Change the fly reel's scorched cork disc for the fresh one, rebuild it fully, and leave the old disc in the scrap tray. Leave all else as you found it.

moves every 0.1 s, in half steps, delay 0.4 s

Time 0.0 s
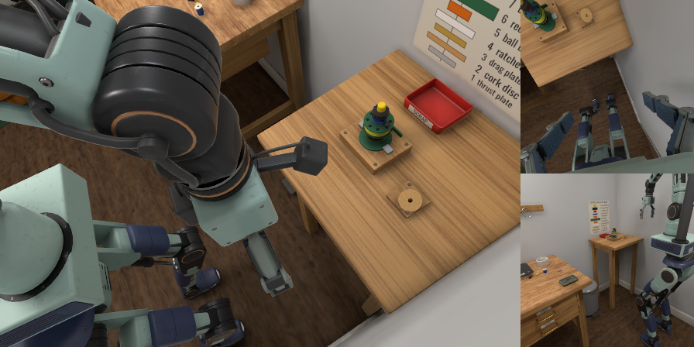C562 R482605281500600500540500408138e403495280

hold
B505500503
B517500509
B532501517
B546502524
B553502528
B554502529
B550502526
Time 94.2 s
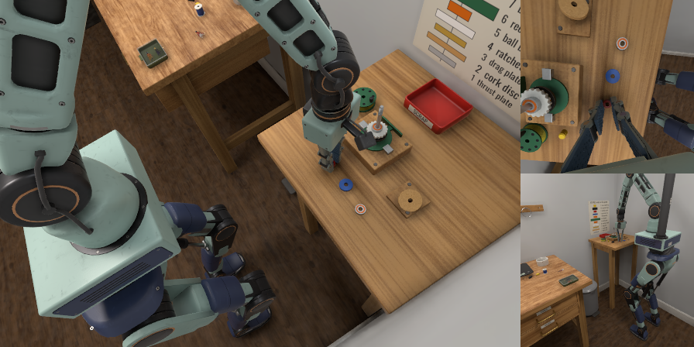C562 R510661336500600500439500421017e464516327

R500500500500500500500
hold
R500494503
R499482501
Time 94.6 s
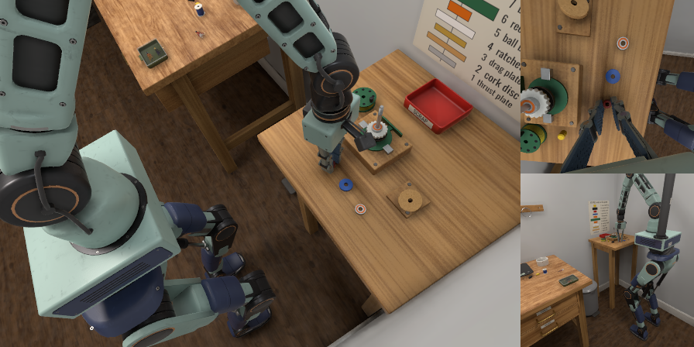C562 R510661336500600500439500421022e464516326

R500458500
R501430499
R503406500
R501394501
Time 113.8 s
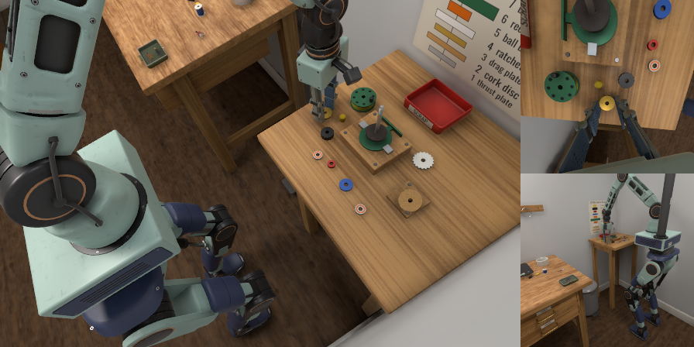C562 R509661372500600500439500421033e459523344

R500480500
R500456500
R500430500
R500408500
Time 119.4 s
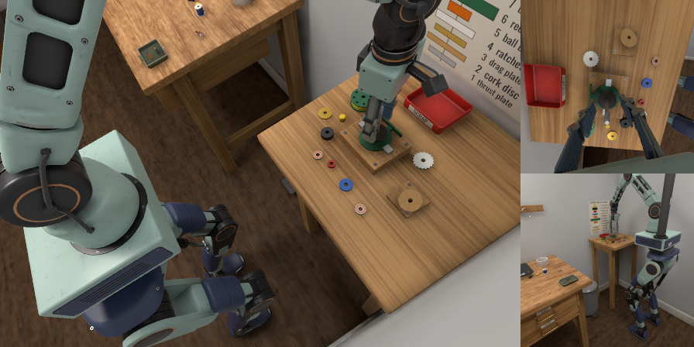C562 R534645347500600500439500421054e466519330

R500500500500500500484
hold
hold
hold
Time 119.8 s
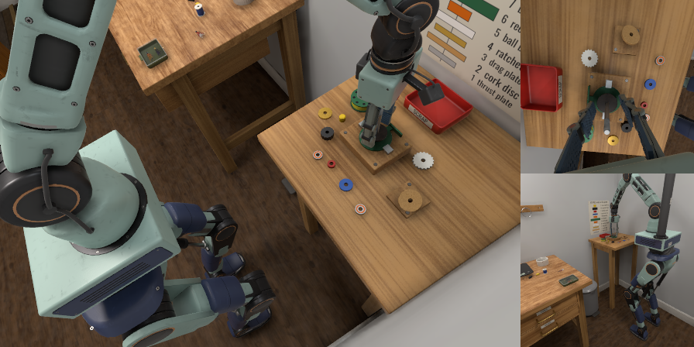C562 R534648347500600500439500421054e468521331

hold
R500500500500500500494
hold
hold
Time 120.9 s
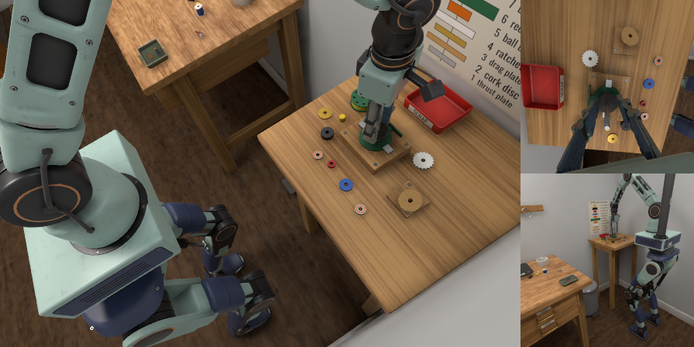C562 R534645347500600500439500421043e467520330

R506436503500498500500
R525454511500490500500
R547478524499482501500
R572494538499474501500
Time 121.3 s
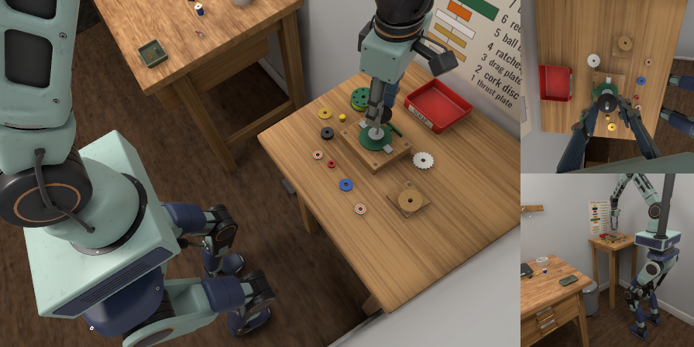C562 R534630347500600500439500421043e461514327

R589502547500468500500
R589508547501464499500
R582516543501464499500
R568526537501466499500
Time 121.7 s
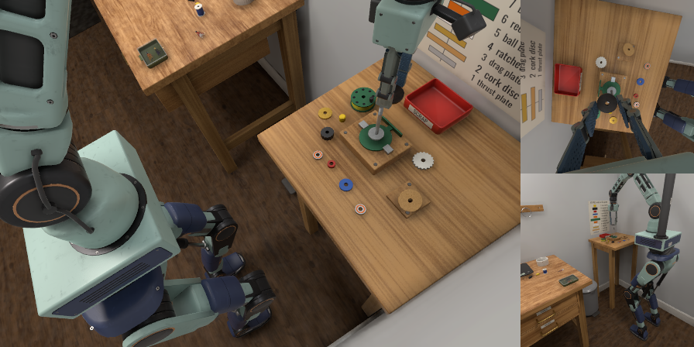C562 R539620349500600500445500417043e462514327

R558542533503464497500
R548560526503464497500
R540576520501464499500
R525586511500466497500
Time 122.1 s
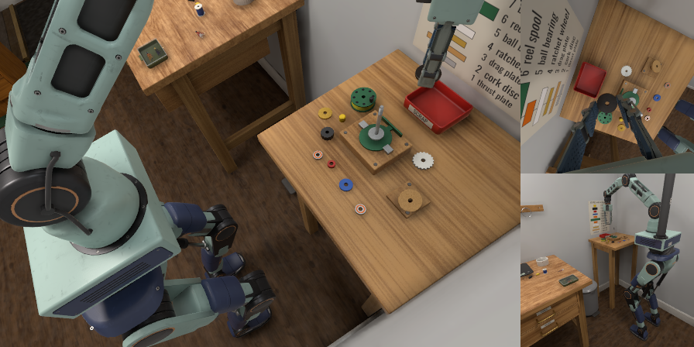C562 R557621359499600499468499405043e477531331

R513584507500470497500
R503562503501480499500
R501536501501488499500
R500516500
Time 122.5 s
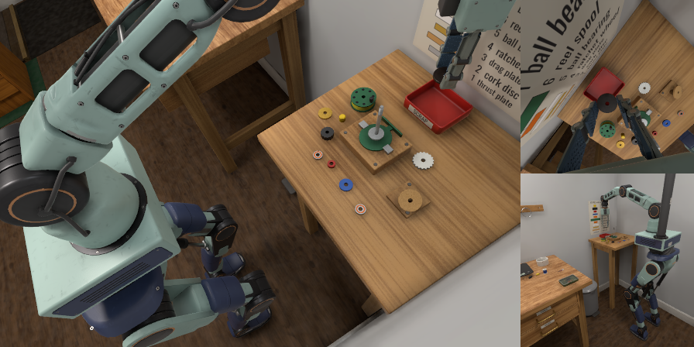C562 R567634365499600500494500400043e487550333

hold
hold
R500510500500498500500
R499524499499496501500
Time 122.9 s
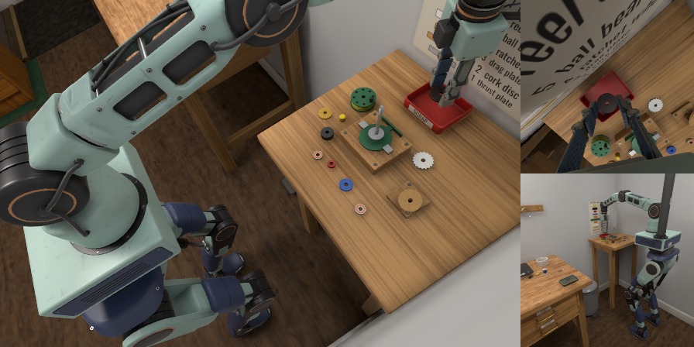C562 R569648366500600500511500401043e489557333

R499540499
R500546500
R501540501
R501526501
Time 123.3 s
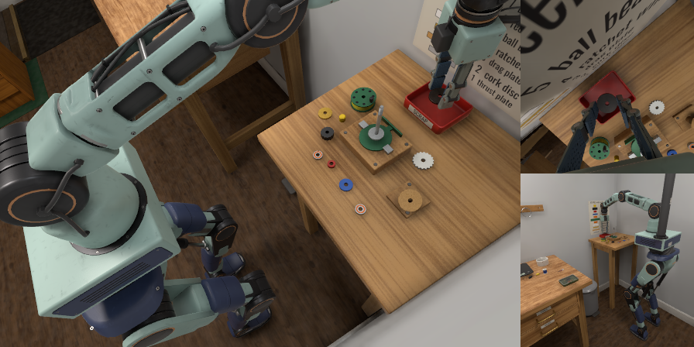C562 R569650366500600500512500401043e489557333

R500512500
hold
hold
hold
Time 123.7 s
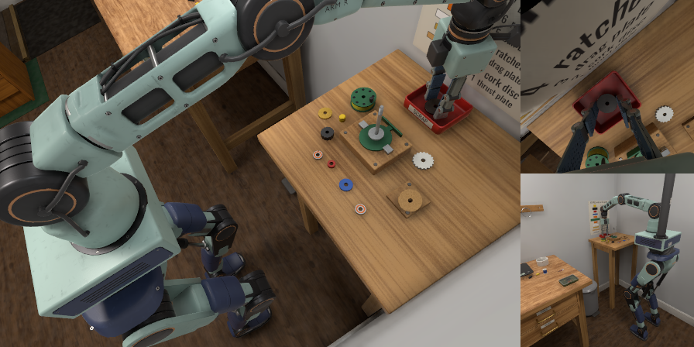C562 R569658366500600500513500401043e491563334

R500500500500500500510
hold
hold
hold
R500492500
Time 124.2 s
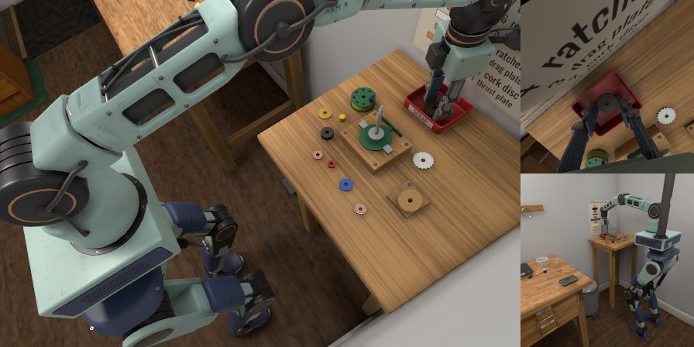C562 R569659366500600500513500401043e491563334

R500480500
R500458500
R499434499
R497424492
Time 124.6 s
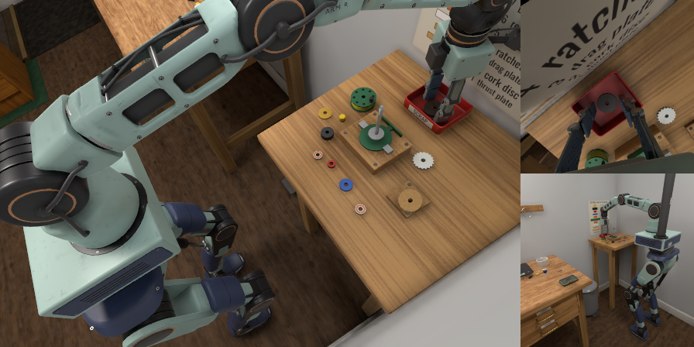C562 R569659366500600500513500401053e491563334

R492436480
R489456475500506500500
R490474476500518500500
R489488477500530500500
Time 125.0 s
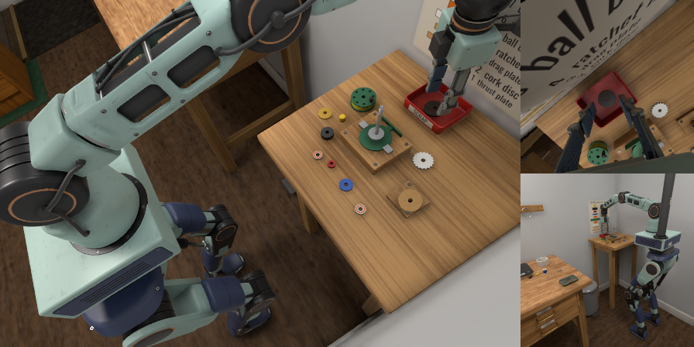C562 R569651365500600500513500401053e490558334

R487496473500534500500
R486496466500536500500
R482496459500538500500
R480498458500538500503
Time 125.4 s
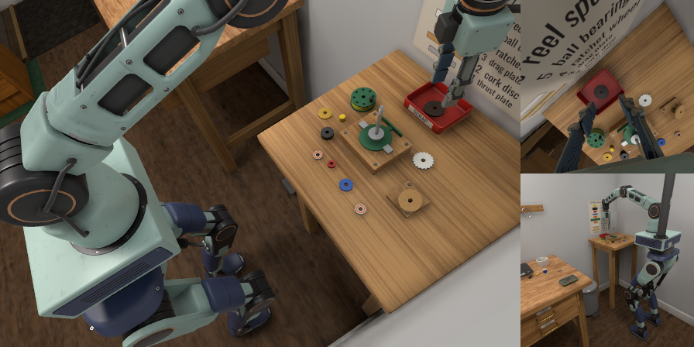C562 R567640361501600500507500400053e487548331

R479500456500536500500
R480500455499536501500
R479500453499536501500
R482500456500536500500
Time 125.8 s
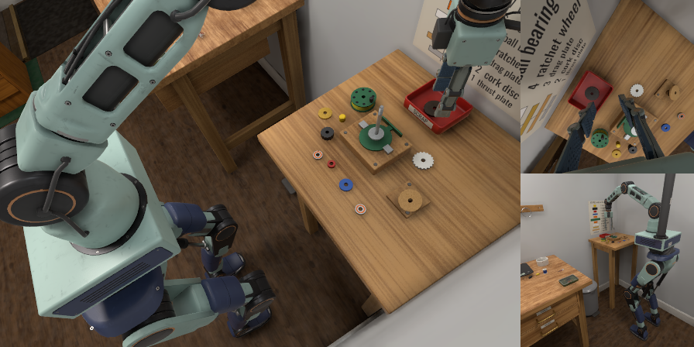C562 R564639354501600500480500402053e484540329

R480500455500538500500
R480500455501538501500
R480500455500536500500
R480500455499536501500
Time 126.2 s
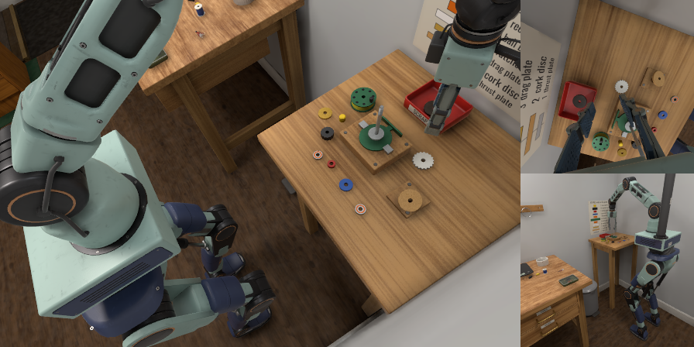C562 R559639344500600500454500411056e480534327

R479500456499536501500
R480500455500538500500
R480498455500538500500
R480500458500536500500
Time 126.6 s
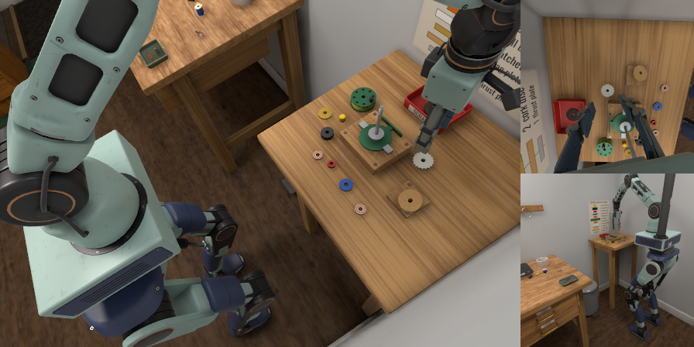C562 R555639334501600500431501428056e477528324

R483502460499536501500
R485502467499536501500
R489504475500536500500
R492506480500532500500
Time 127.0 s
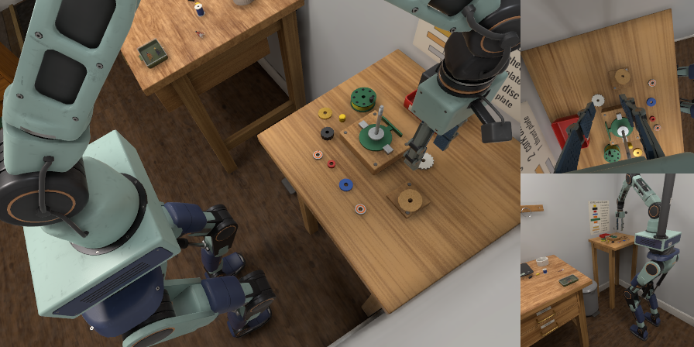C562 R551639324500600500413501450056e475524322

R490510479499528501500
R490522479500528500500
R489534477500532500500
R492540480500532500500
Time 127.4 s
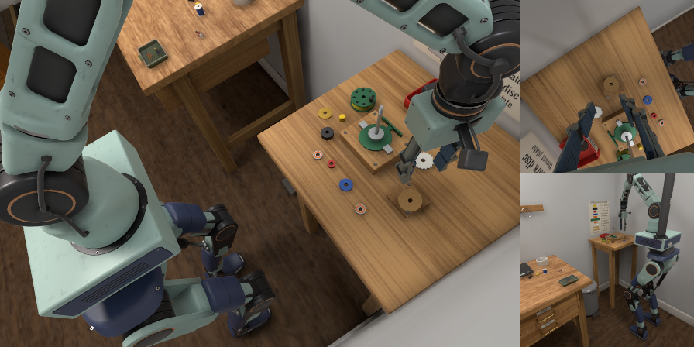C562 R548640317500600500403500476056e473522322

R496538490500528500500
R499528499500520500500
R500516500
R500506500499502499500
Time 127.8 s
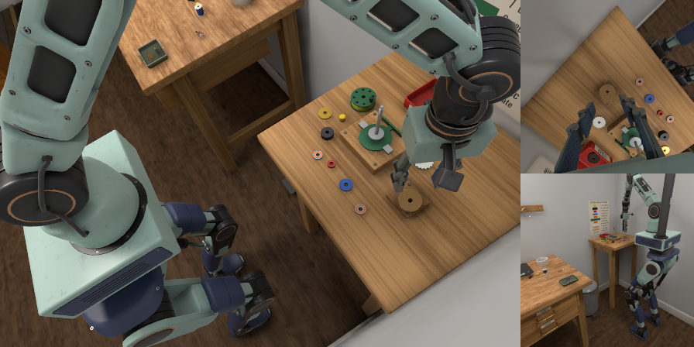C562 R546644312500600500400500498056e474523322

hold
R500500500500500500500
hold
hold
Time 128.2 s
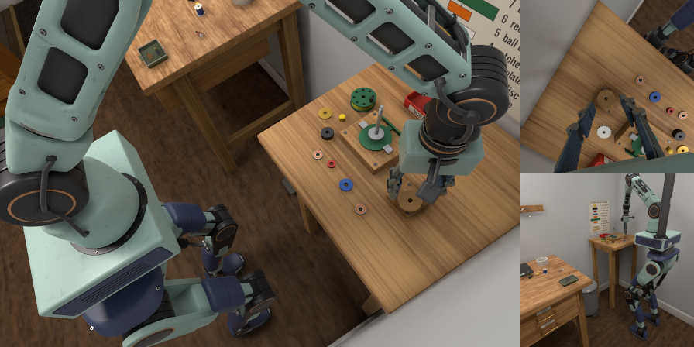C562 R545651311500600500401500513056e477527323

hold
R500506500
R501512499500498500500
R501520496
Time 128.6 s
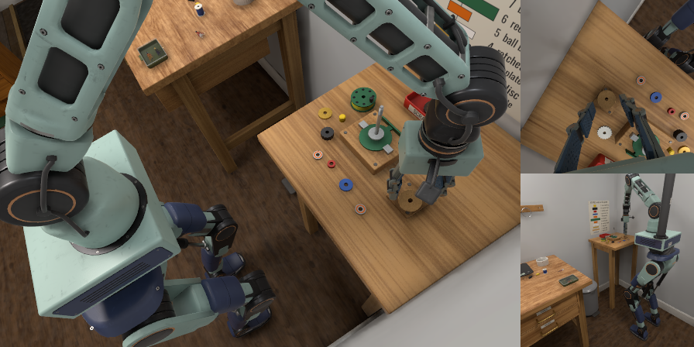C562 R545651311500600500401500514056e477527323

R500526494500498500500
R500524497
R500516500
R500508500
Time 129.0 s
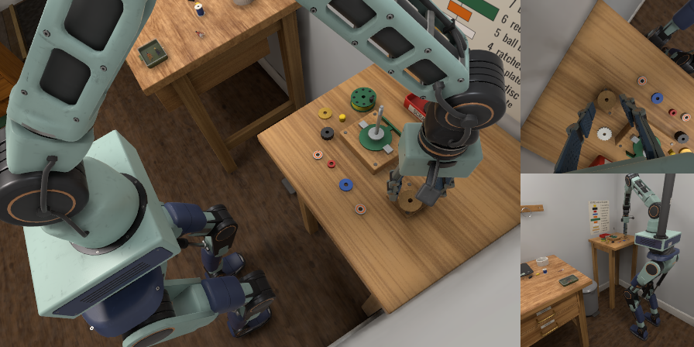C562 R545652311500600500401500513056e477527323

hold
hold
R499500501500500500486
hold
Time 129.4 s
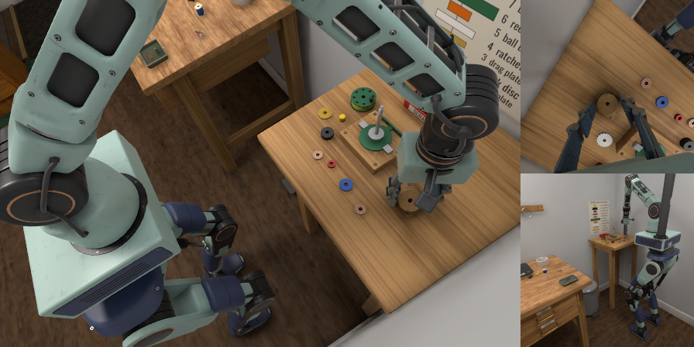C562 R545657310500600500401500512056e479530323

R500500500
hold
hold
hold
hold
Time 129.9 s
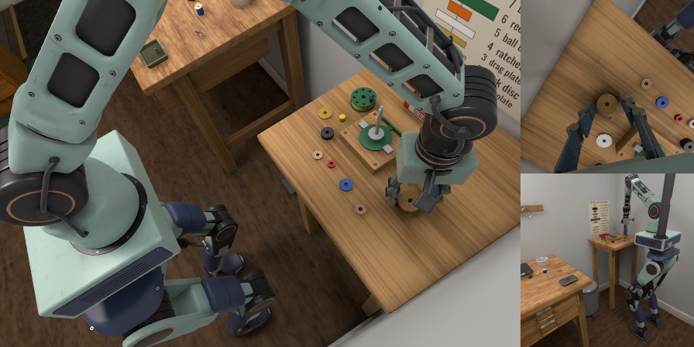C562 R545657310500600500401500512056e479530323

R500500500500500500497
hold
hold
hold
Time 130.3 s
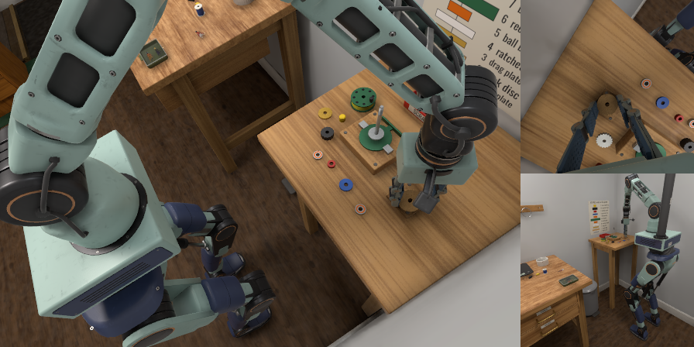C562 R545657310500600500401500512043e479530323

hold
R500494500
R500488503
R501490510
R503498514
R503504511
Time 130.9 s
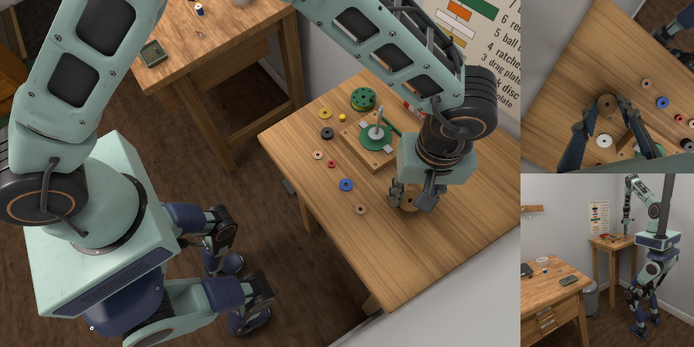C562 R545657310500600500401500512043e479530323

R500506506
R500506503
R500508503
hold
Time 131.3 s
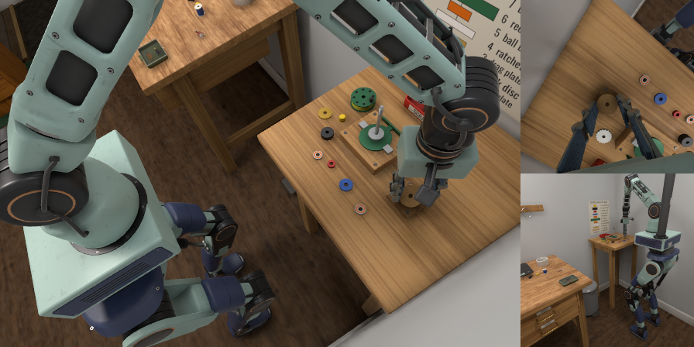C562 R546656312500600500401500512043e479529324

R500506500
hold
hold
hold
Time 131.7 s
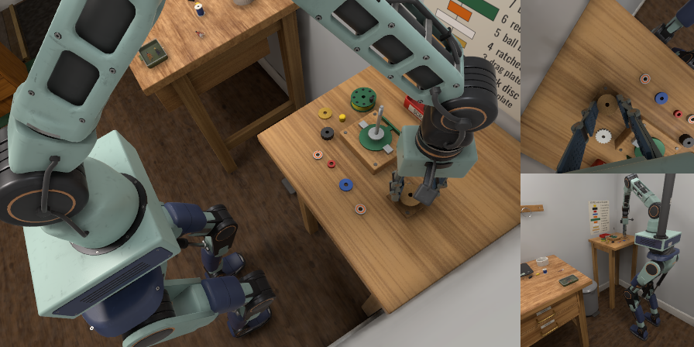C562 R546656313500600500401500512043e479530324

R500506500
hold
R500508500
R500506500500500500494
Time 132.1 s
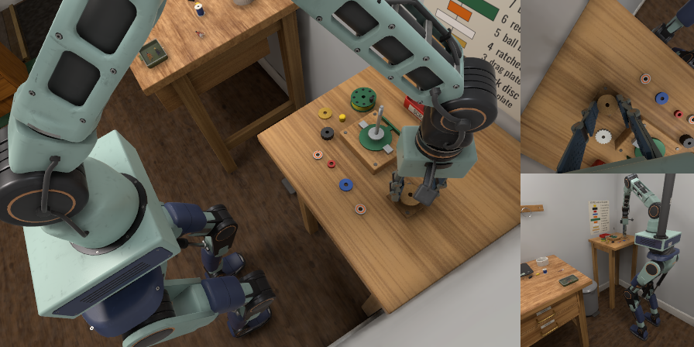C562 R546657313500600500401500512043e479530324

hold
hold
hold
R499494499500494500500
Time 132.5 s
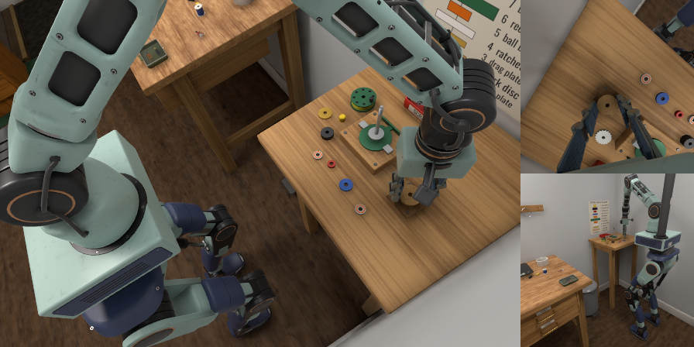C562 R546657313500600500401500512043e479530324

R499478499500488500500
R500450500500480500500
R500428500500472500500
R499420501499466501500
R499418504499464501500
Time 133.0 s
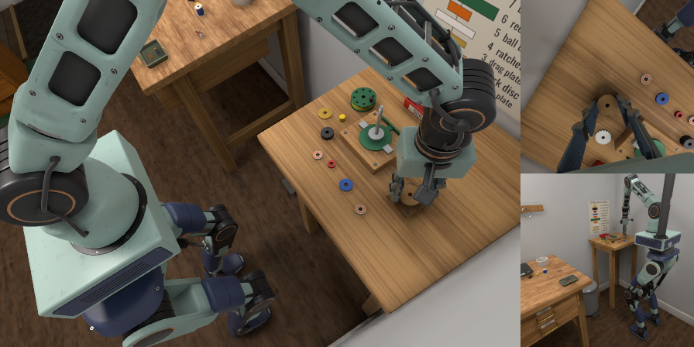C562 R546657313500600500401500510042e479530324

R499426510501464501500
R494432517501464501500
R491444525500466500500
R489454537500464500500
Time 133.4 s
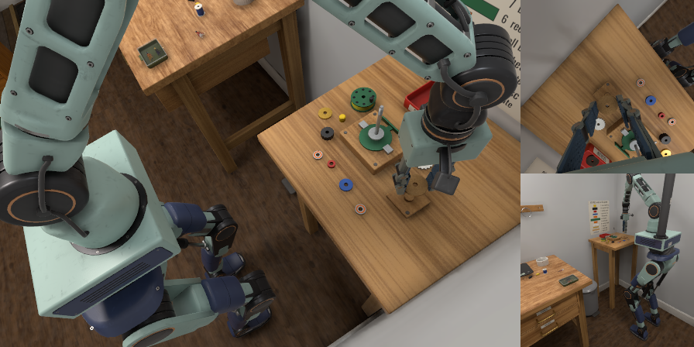C562 R545643313501600500400501490042e473522322

R486464548499464501500
R483472557499464501500
R479482566500464500500
R474492573501466501500
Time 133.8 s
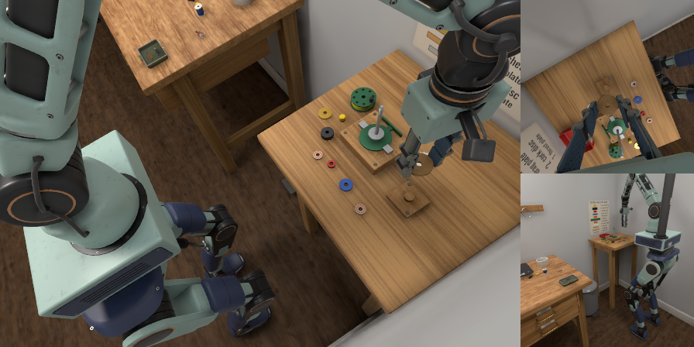C562 R544628316501600500407501464042e467515319

R473498575501466501500
R477502571500468500500
R481506555500474500500
R487510538501482501500
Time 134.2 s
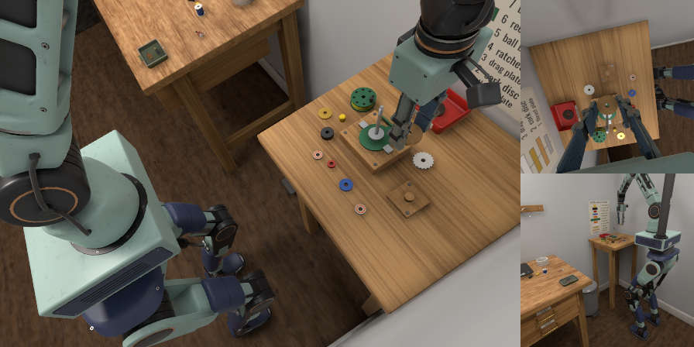C562 R540622328500600500420500440042e462512321

R493518521
R497522508
R500514503500500500500
R500504500
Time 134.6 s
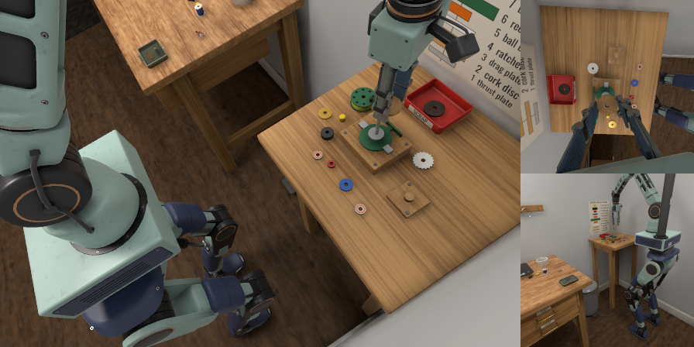C562 R535622343500600499436500423042e459511325

hold
hold
R500504503
R500508503
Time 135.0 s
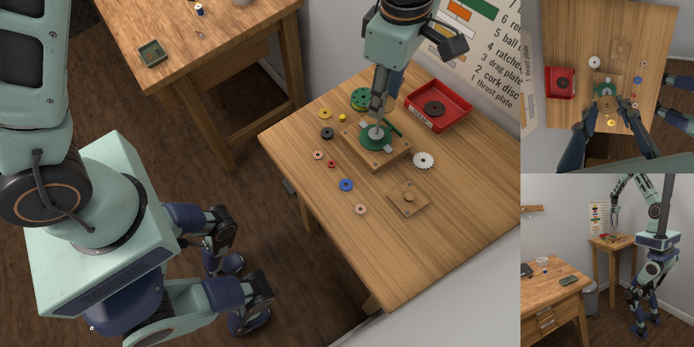C562 R534625346499600500439500421042e460513326

R500512503
R499510501
R500506500
hold
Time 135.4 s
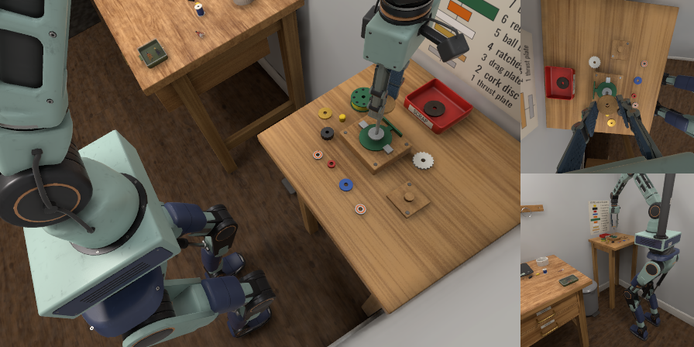C562 R534626346500600500439500421042e460513326

hold
hold
R500510500
R500520500
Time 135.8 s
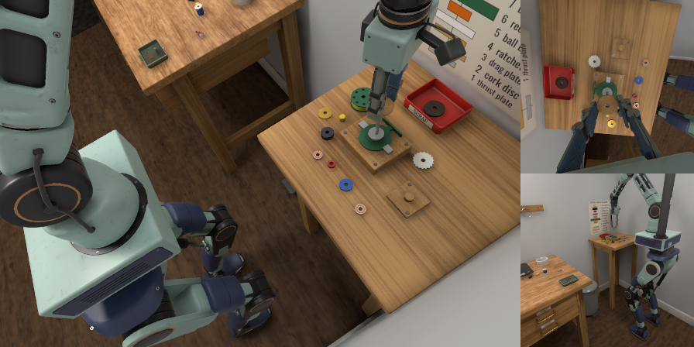C562 R534628346500600500439500421042e461513327

R500536500
R500548500
R500556500
R500556500
R500552500
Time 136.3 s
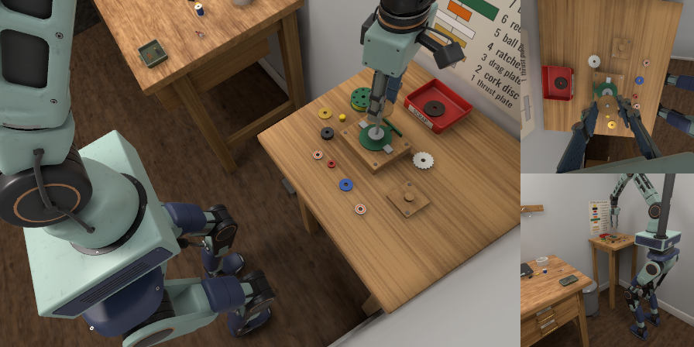C562 R534630346500600500439500421042e461514327

R500546500
R499534499
R499522499
R500510500
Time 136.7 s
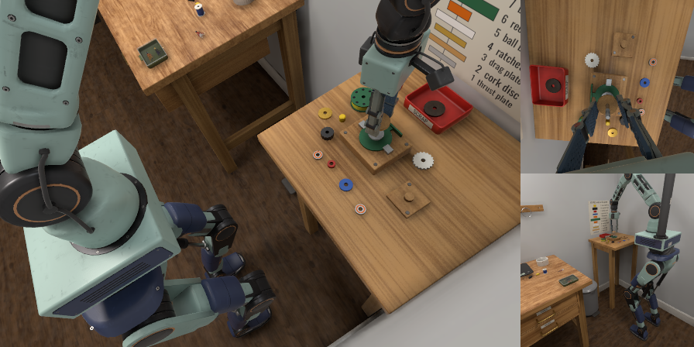C562 R534641346499600500439499421042e466519329

hold
hold
R500500500499500499510
hold
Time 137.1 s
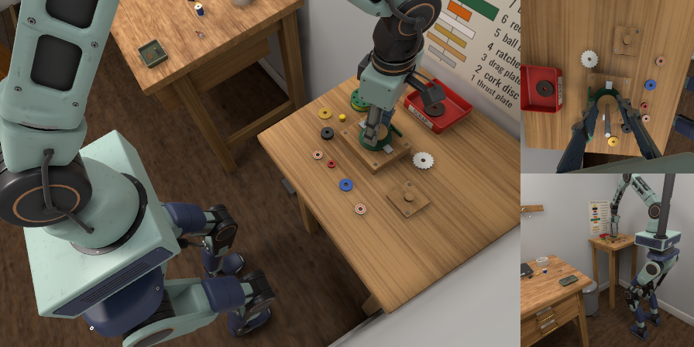C562 R534649346500600500439500421042e469522331

hold
hold
R500492500
R500482500
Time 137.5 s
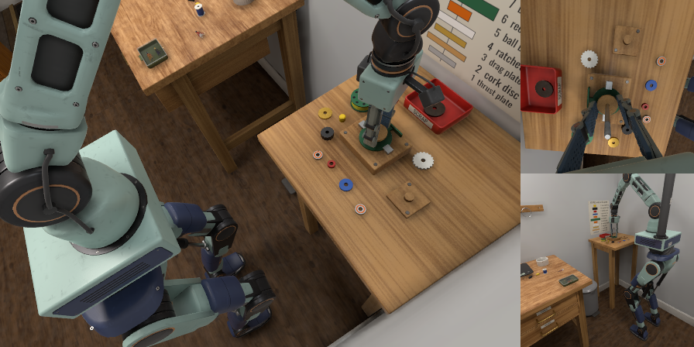C562 R534649346500600500439500421046e469522331

R500462500
R500440500
R501420501
R500406500
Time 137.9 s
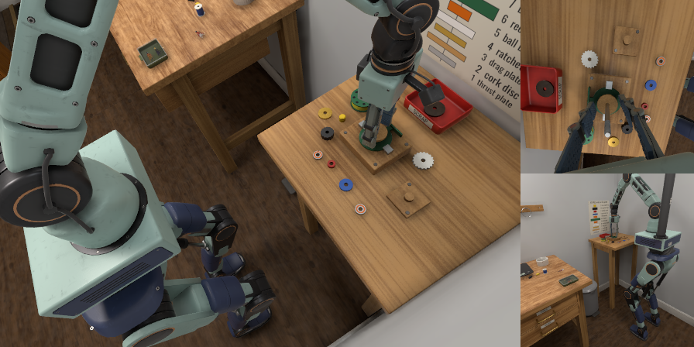C562 R534648346500600500439500421052e468522331

R494412506
R487430513
R472458531501500501492
R452482548
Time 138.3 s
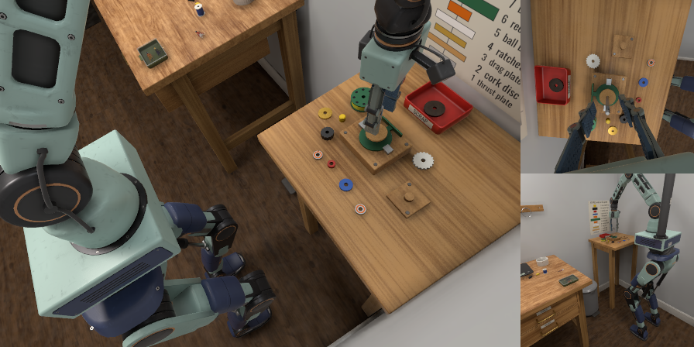C562 R534634346501600500439500421052e463516329

R438500565
R430512572
R432528568
R439550561
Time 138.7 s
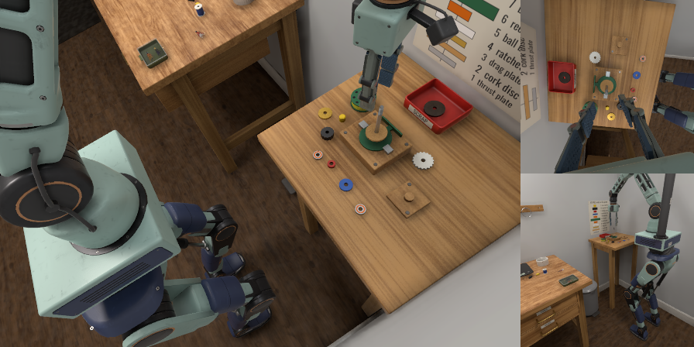C562 R530621351500600500439501421052e456510327

R455572548
R469590534
R483594517
R493590504500500500500
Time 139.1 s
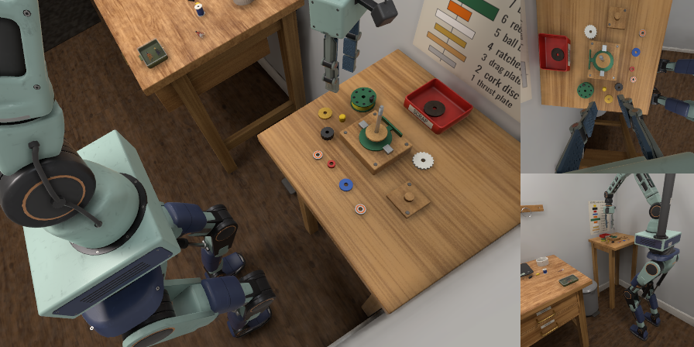C562 R515625365500600500439500421044e449508331

R500572500
R500548500
R500526500
R500514500
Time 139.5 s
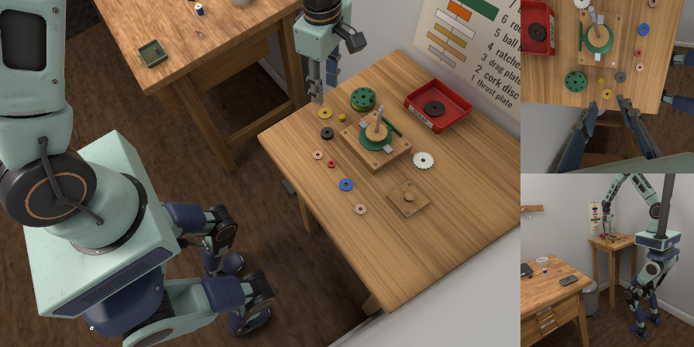C562 R509644372500600500439500421044e451514339

hold
R500502500
hold
hold
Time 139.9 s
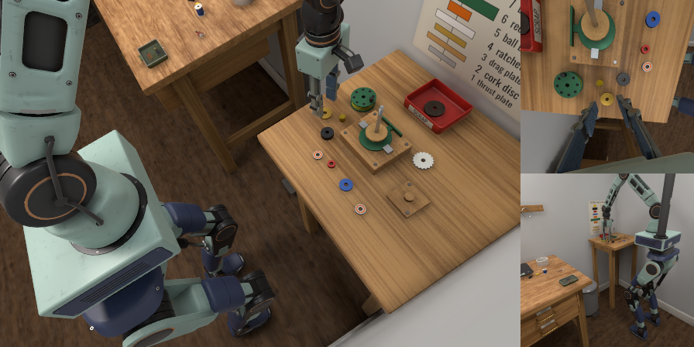C562 R509654372500600500439500421044e456519343

R500512500
R500524500
R500530500
R501526501
R500516500
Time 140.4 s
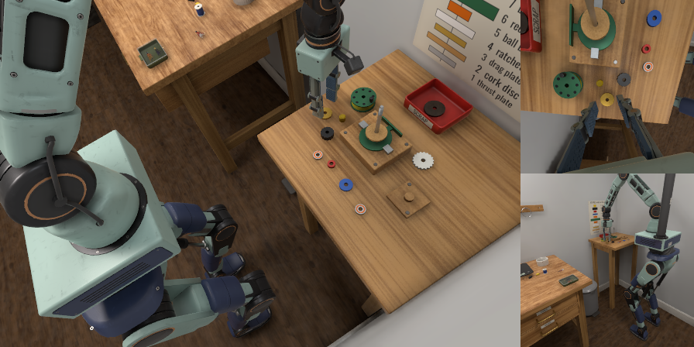C562 R509654372500600500439500421044e456520343

hold
hold
R500500500500500500482
R500500500
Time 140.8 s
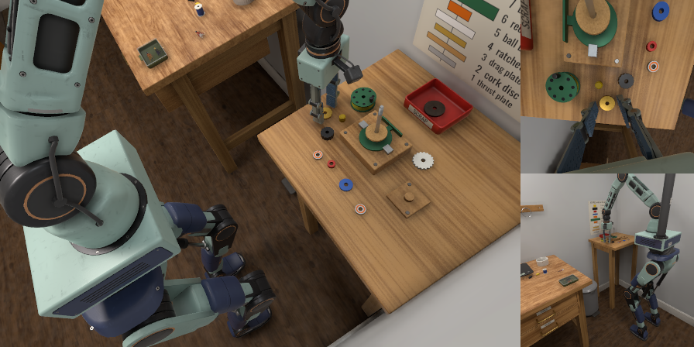C562 R509660372500600500439500421044e459523345

hold
hold
hold
hold
R500500500500500500492
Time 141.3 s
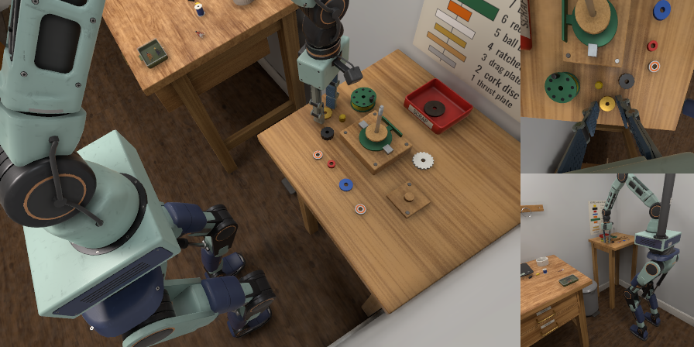C562 R509660372500600500439500421034e459523345

hold
hold
hold
hold
R500486500
